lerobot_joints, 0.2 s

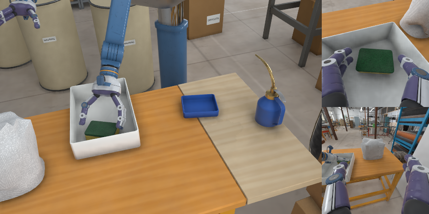R joints 151 44 121 117 -39 -98, 630 -234 1124, 84 51 -18, 53 -84 9, 126, tips 0 -75 146, 12 74 147, -12 74 147. L joints 117 -15 87 51 26 68, 743 183 917, 75 24 -62, 30 -95 0, 106, tips 0 62 146, 12 -61 147, -12 -61 147. Torso joints 755. Camera 1258 711 1537, -67 -40 -63, -48 88 -5
{"right_j1.pos": 150.6, "right_j2.pos": 44.5, "right_j3.pos": 121.4, "right_j4.pos": 117.3, "right_j5.pos": -38.6, "right_j6.pos": -97.9, "right_grip.pos": 100, "right_thumb_x.pos": 0.0, "right_thumb_y.pos": -74.9, "right_thumb_z.pos": 145.6, "right_index_x.pos": 11.5, "right_index_y.pos": 73.7, "right_index_z.pos": 146.7, "right_middle_x.pos": -11.5, "right_middle_y.pos": 73.7, "right_middle_z.pos": 146.7, "left_j1.pos": 117.1, "left_j2.pos": -15.3, "left_j3.pos": 86.5, "left_j4.pos": 51.3, "left_j5.pos": 25.6, "left_j6.pos": 67.7, "left_grip.pos": 84, "left_thumb_x.pos": 0.0, "left_thumb_y.pos": 62.3, "left_thumb_z.pos": 145.8, "left_index_x.pos": 11.5, "left_index_y.pos": -61.3, "left_index_z.pos": 146.9, "left_middle_x.pos": -11.5, "left_middle_y.pos": -61.1, "left_middle_z.pos": 146.8, "t1.pos": 754.5}

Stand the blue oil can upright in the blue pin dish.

{"right_j1.pos": 150.6, "right_j2.pos": 44.3, "right_j3.pos": 121.4, "right_j4.pos": 117.3, "right_j5.pos": -38.7, "right_j6.pos": -97.8, "right_grip.pos": 100, "right_thumb_x.pos": 0.0, "right_thumb_y.pos": -74.9, "right_thumb_z.pos": 145.6, "right_index_x.pos": 11.5, "right_index_y.pos": 73.6, "right_index_z.pos": 146.8, "right_middle_x.pos": -11.5, "right_middle_y.pos": 73.6, "right_middle_z.pos": 146.8, "left_j1.pos": 122.5, "left_j2.pos": -15.1, "left_j3.pos": 90.2, "left_j4.pos": 51.8, "left_j5.pos": 23.5, "left_j6.pos": 66.9, "left_grip.pos": 87, "left_thumb_x.pos": 0.0, "left_thumb_y.pos": 64.1, "left_thumb_z.pos": 145.6, "left_index_x.pos": 11.5, "left_index_y.pos": -63.5, "left_index_z.pos": 146.8, "left_middle_x.pos": -11.5, "left_middle_y.pos": -63.0, "left_middle_z.pos": 146.7, "t1.pos": 754.5}
